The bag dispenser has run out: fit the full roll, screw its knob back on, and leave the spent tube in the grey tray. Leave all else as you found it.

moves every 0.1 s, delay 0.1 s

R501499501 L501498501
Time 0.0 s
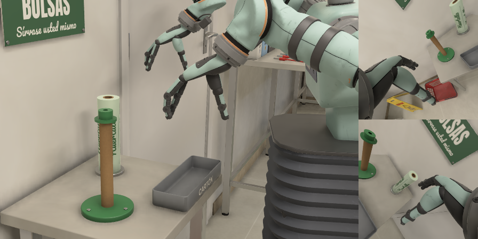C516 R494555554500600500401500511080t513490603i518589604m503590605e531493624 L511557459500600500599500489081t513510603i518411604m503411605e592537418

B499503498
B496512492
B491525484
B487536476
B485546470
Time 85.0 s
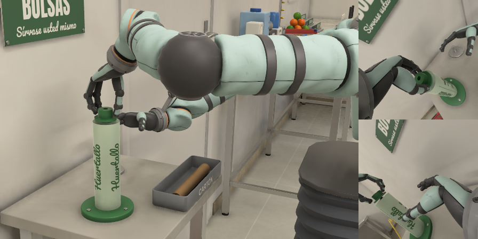C516 R469588530480499402402500520076t512495605i518583605m504584605e564558587 L464568497501600500594499467035t513484605i517438605m503437605e506525417

L500498501500445501500i500499500
L500498501499446501500e492479548
L501498500499446500500
L501497499499447500500t500497500i500503500m501502500
L501497500499458500500t500494500i500505500m501504500
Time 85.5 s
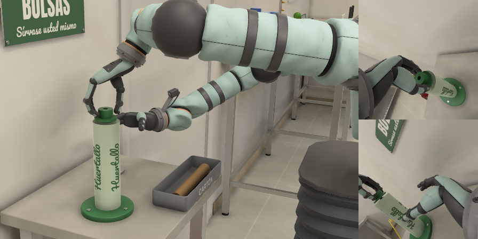C516 R469588530480499402402500520076t512495605i518583605m504584605e564558587 L463568498500600500578500563034t513484605i517437605m503437605e504514441

L502497500499472500500m500504500e506476535
L502498499t500496500i501500500m500504500
L502497499500503500500i500502500m499500500
L502498500500525500500t501492498i500506499m500502499
L502498500500544499500t501486496i499511498m500504499
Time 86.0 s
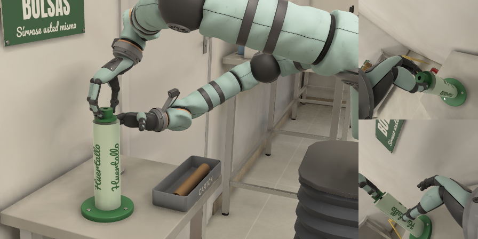C516 R469588531480499402402500520076t512495605i518583605m504584605e564558587 L463568498500600500572501569026t513478605i518440605m503440605e505509445

L502499499500552499500t501485495i499512497m501506498e499518452
L502498499500554500500t500485495i499513496m501507498
L503498499500554500500
L503498500501555500500i500512497
L502498500501555500500
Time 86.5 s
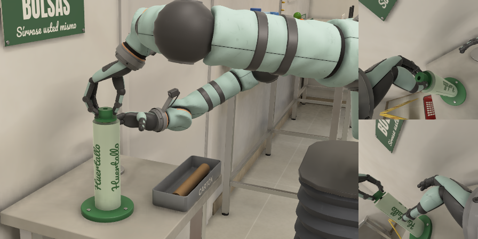C516 R469588530480499402402501520076t512495605i518583605m504584605e564558586 L464568498500600499597500476023t514477604i518442605m504441605e506519420

L502498499500555500500
L502498500500554499500
L502498500501554499500
L502498500501554499500
L502498500501554500500
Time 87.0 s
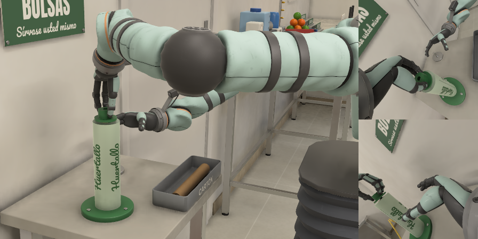C516 R469588530480499402402501520076t512495605i518583605m504584605e564558586 L464568497500600499530499405023t513477604i519443605m504441605e508527413

L502498500501555500500
L502498500500555500500t500484496i499510498
L502498501500555500500
L502497501500552501500t500488497i499507498m500504499
L502497501499542501500t500496499i500502499m500501500e497499558
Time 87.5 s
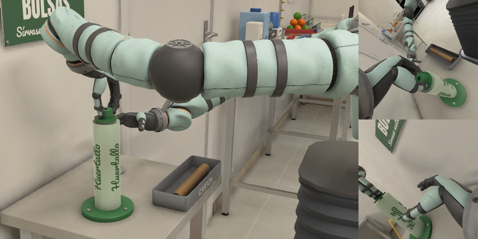C516 R469588530480499402402501520076t512495605i518583605m504584605e564558586 L464568497500600501435501424023t513478604i518443605m504442605e503531436

L503498501499529501500t500500499i500499500m500499500
L503498501499515501500t500500499i500498500m500498500
Lt499500500i500497500m500497500
Lt498501500i500497500m500497500
Lt498502500i500497500m500497500
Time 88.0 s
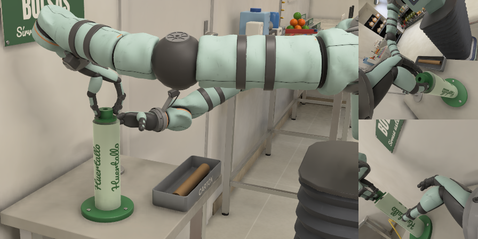C516 R469588530480499402402500520076t512495605i518583605m504584605e564558587 L464568497500600501417500444030t515482604i518440605m504439605e503531447

L502499500499496500500m500499500
L502499500499477500500
L503498500499456500500t498500500
L503498499500446500500
L502498499501444501500
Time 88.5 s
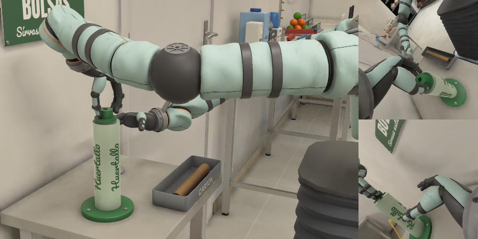C516 R469588530480499402402500520076t512495605i518583605m504584605e564558587 L464568497500600499458499409033t512484604i518438605m504438605e504535428

L501498500501445501500t501499500
L501498501501445500500t501500500i500499500e510495468
L502498502501445500500t501501500m500499500
L502498502501445501500
L501498502500445501500t500501500
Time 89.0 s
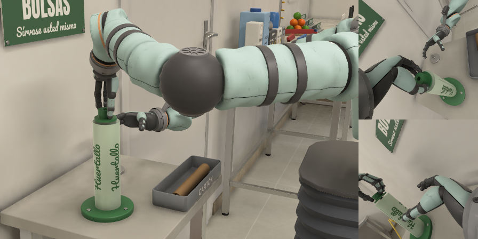C516 R469588530480499402402500520076t512495605i518583605m504584605e564558586 L464568497500600499558499418034t513484604i518437605m504437605e508530412

L501498501500445500500
L500498501501445501500
L500498501500444501500
L500498501500444500500
L500498501499444500500
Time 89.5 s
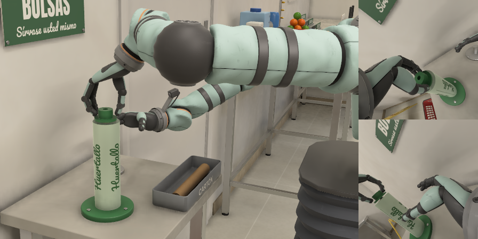C516 R469588530480499402402500520076t512495605i518583605m504584605e564558586 L463568498501600501600499508035t513484604i518437605m504437605e504522426

L501498500499444500500
L501497500499447501500t500497500i499503500m500502500
L501497500499460501500t500495500i499505500m500504500e503478542
L502497500499474500500i500505500m500504500e506475534
L502497499t500496500i500501500m500504500
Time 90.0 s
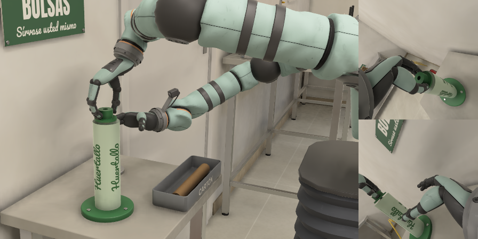C516 R469588531480499402402501520076t512495605i518583605m504584605e564558586 L463568498500600500562500579028t513480604i518440606m504439605e505509448

L502497499500503500500t500499500i500502500m500501500
L502498499500525500500t500494498i499506498m500502499
L503498500500544499500t501487496i499511497m500504498
L503498500500552499500t501485496i499512497m500505499e499517453
L503498500500555500500t500486496m500505499
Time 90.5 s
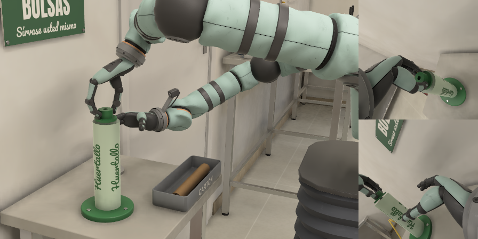C516 R469588530480499402402501520076t512495605i518583605m504584605e564558587 L463568498500600500593500537024t514477604i517441605m503441605e504512434

L503498500500555500500t499486496i500512497m500506499
L502498500500555500500
L502498500501555500500
L503498499501555500500
L502498499500555500500
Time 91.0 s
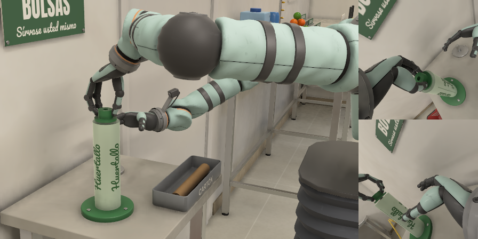C516 R469588530480499402402501520076t512495605i518583605m504584605e564558587 L464568497500600499573499431023t513477604i518442605m503441605e508522413

L502498499500554499500
L501498500501554499500
L501498500501554499500
L501498500501554500500
L502498500500555500500
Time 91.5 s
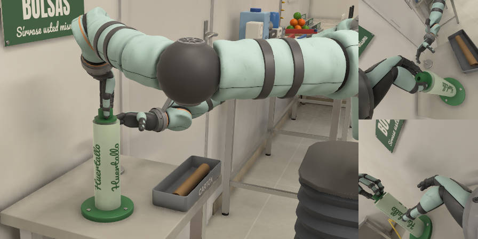C516 R469588530480499402402501520076t512495605i518583605m504584605e564558587 L464568497500600499490499401023t513478604i518443605m503442605e506531419

L502498500500555500500
L502497501500552500500t500489497i499507498m501504498
L502497501500541500500t500496499i500502499m500501499e496500559
L503498501499528501500t499500500i500499500m500499500
L503498501t499501500i500499500m500498500
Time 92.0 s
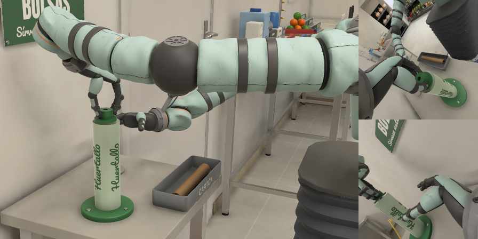C516 R469588530480499402402500520076t512495605i518583605m504584605e564558587 L464568497500600501418500442026t515480604i518442605m503441605e503532444

L503498501498498500500t499501499i500498500m500497500
L503498501499476500500t499501499i500497500m500497500
L502499500499456501500t499501499i500497500m500497500
L502498499500447501500t499500500
L502498499501445500500
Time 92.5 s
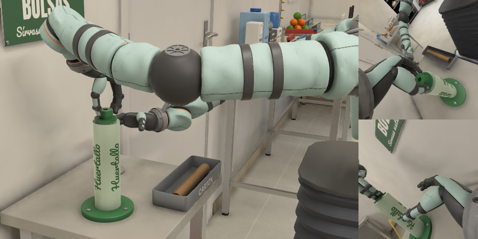C516 R469588530480499402402501520076t512495605i518583605m504584605e564558587 L464568497500600499460499408032t513483604i518439605m503437605e504535427

L502498500501445500500i500499500
L501498502500445501500t500501500
L501499502500445501500i500499500e507489480
L501499502501446500500
L501498502501446500500
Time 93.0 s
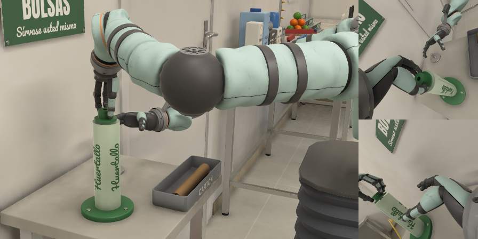C516 R469588530480499402402500520076t512495605i518583605m504584605e564558586 L464568497501600499566499425034t513484604i518438605m503437605e508531412

L501497501501446501500i500499500
L500498501501446501500t499501501
L500498501500446501500
L500498501499445500500
L500498500499445500500e492477547
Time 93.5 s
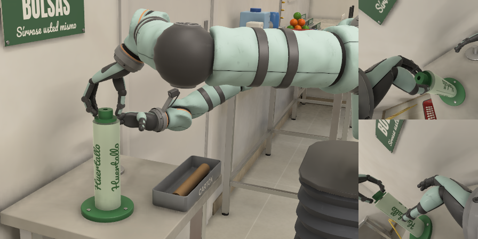C516 R469588530480499402402500520076t512495605i518583605m504584605e564558586 L463568498501600500600499507035t512485605i518437605m503437605e504523426

L501498500499445501500
L501497500499448501500t500496500i500502501m500502501
L501496500499459500500t500494500i500504501m500504501
L502497500499472500500t500494500i500505500m500505500e506477534
L502497499500485500500t500498499i500502499m500501499e506479522
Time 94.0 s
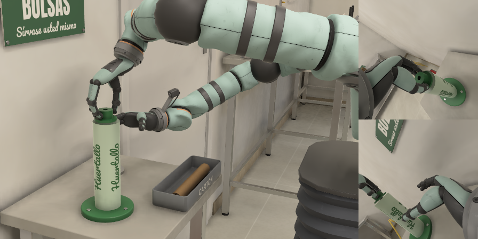C516 R469588531480499402402500520076t512495605i518583605m504584605e564558587 L463569498500600500562500578028t512480605i518439606m503440606e505509448

Lt501495499i499505499m500502499
L502498499t501489497i499508498m501504499
Lt502484495i499512497m501506498
L502498500500504500500
L502498500500523500500t500489497i500509498m500504499
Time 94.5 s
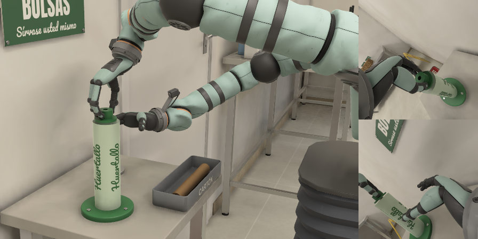C516 R469588531480499402402500520076t512495605i518583605m504584605e564558587 L463568498500600500561500580024t513478604i518441605m504441605e506507449

L502498500500544500500t500490498
L503498500500553500500t500489498m500505499
L503498500500555500500t500487497i499510498
L502498500500555500500t500486496i499512497m500506498
L502499500500555500500m500507498
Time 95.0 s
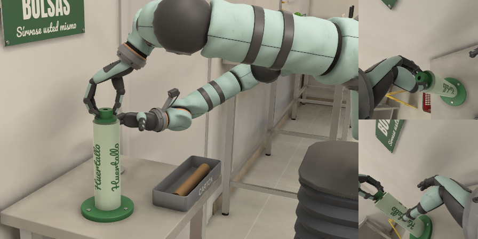C516 R469588530480499402402500520076t512495605i518583605m504584605e564558587 L464568498500600499599500487023t513477604i518441605m503441605e505516425

L503499500500555499500
L503498500501555499500m501506498
L502498500501555499500
L502498500501555500500
L502498500501555500500
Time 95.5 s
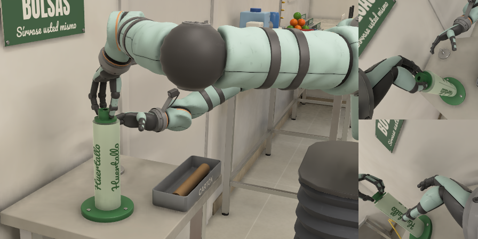C516 R469588530480499402402501520076t512495605i518583605m504584605e564558587 L464568497500600499549499413023t513477604i518442605m503441605e508525412

L502498500500556500500
L502498500500556500500i499509498
L502498500500556500500
L502498501500555500500
L502498501500553500500t500490497i500507498m500504499
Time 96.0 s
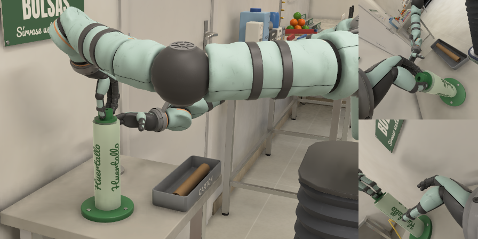C516 R469588530480500402402501520076t512495605i518583605m504584605e564558587 L464568497500600500449500414023t513478604i518443605m503441605e503532430

L502498501499541501500t500496500i500502500m500501500e496500559
L503498501499526501500t499500500i500499500m500499500
Lt499500500i500498500m500498500
L503499500498498501500t498500499i500497500m500497500
L502499501498477500500t498501499i500497500m500496500
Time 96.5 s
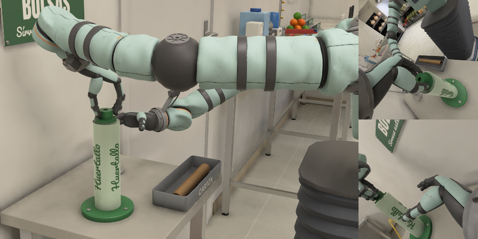C516 R469588530480499402402500520076t512495605i518583605m504584605e564558587 L464568497500600501420500440028t514481605i518441605m503440605e503532444

L502499501499457500500t498501499i500497500
L502498500499448501500t499501500m500499500
L502498499500447501500
L502498500501447501500
L502498501501447500500t501501500
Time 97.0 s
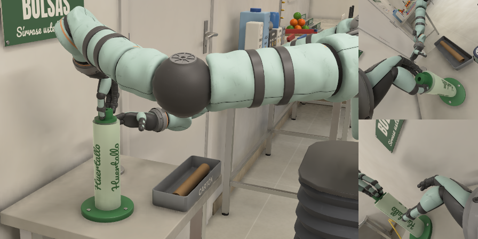C516 R469588530480499402402500520076t512495605i518583605m504584605e564558587 L464568497500600499498499400033t512483604i518438605m503437605e506535418

L501499502501447500500i500499500
L501499502500447501500t500501500m500499500e503487490
L501498501500447501500
L501498501501449500500t500498500i500503500m500502500
L501497501501460501500t500495500i500505500m500505500
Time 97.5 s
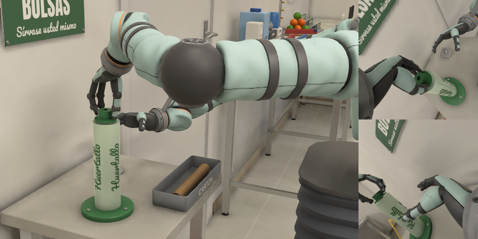C516 R469588530480499402402500520076t512495605i518583605m504584605e564558587 L464569497500600499583499444034t513484604i518438605m503437605e507528414

L500498501500473501500i500505500
L501498500500487500500t500496500i499500500m500499500
L502498500500502500500i500502500m501500500
L502499499500524500500t501491498i500506498m501503499
L502499499500543499500t501487496i500511497m500506498
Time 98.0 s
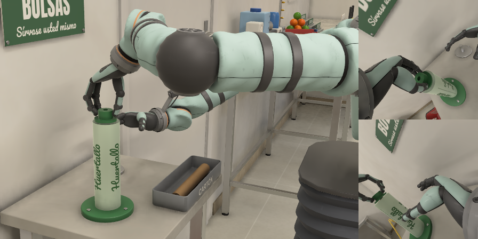C516 R469588530480499402402500520076t512495605i518583605m504584605e564558587 L464568498500600499587500451027t513479604i518441605m503439605e507527415

L502499499500551500500
L502498499500553500500t501487496i499511497
L501498499500553500500t501486496
L501498500501553500500m501505499
L501498500501553500500
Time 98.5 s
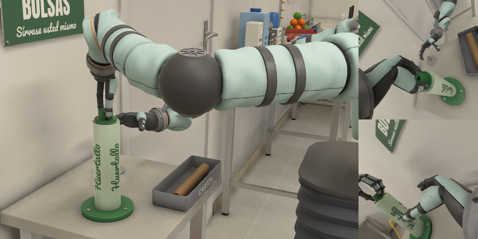C516 R469588530480499402402500520076t512495605i518583605m504584605e564558587 L464569497500600499507499400025t514478604i518442605m503440605e507534416

L502498500500553499500
L502498501499553500500
L502498501500552500500t500489497i500508498m500504499
L502497501500541500500t500496500i500502500m500501500
L502497501499528501500t499500500i500499500m500499500
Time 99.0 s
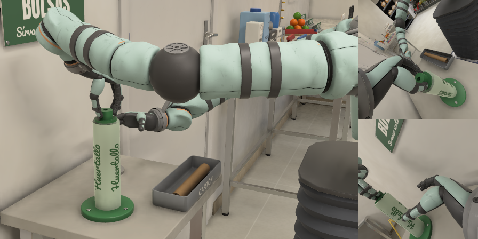C516 R469588530480499402402501520076t512495605i518583605m504584605e564558587 L463569497500600501425501434026t514480604i518442605m503441605e503533441

L503498501t499500500i500498500m500498500
L503498501499498500500t499501500i500498500m500497500
L503498500499477500500i500497500
L502499500499459500500t499499499i500498500
L502499500500450500500
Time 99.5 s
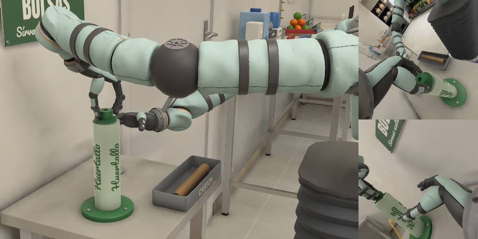C516 R469588531480499402402501520076t512495605i518583605m504584605e564558587 L464569497500600499441499419032t514483604i518439605m503438605e503534434

L502498500500448501500
L501498500500448501500
L501498500501448500500t500501500
L501498501501449500500
L501499501501449501500i500499500
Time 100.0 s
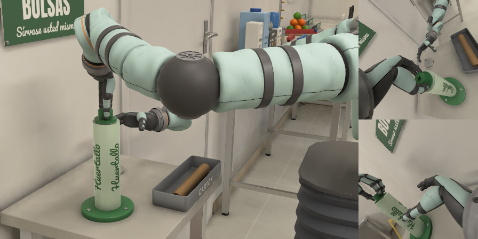C516 R469588530480499402402500520076t512495605i518583605m504584605e564558587 L464569497500600499534499406032t514482604i518438605m503438605e507532413

L501498501501449501500t499502501
L501498500501449500500
L501498500500449500500m500499500
L501498500500451501500t500497500i500502500m500502500
L501497500500460501500t500494500i500499500m500505500
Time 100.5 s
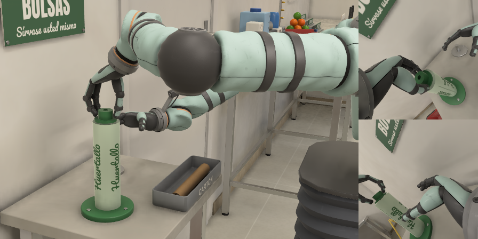C516 R469588530480499402402500520076t512495605i518583605m504584605e564558587 L464569497500600500598500479032t513483605i518438605m503438605e506524418

L501497500500472501500
L501498500499486500500t500498500i500499500m500502500
L501498500499495500500t500496499i500504500
L502498500500499500500t501492498i500507499m500502499
Lt501493498m500501499
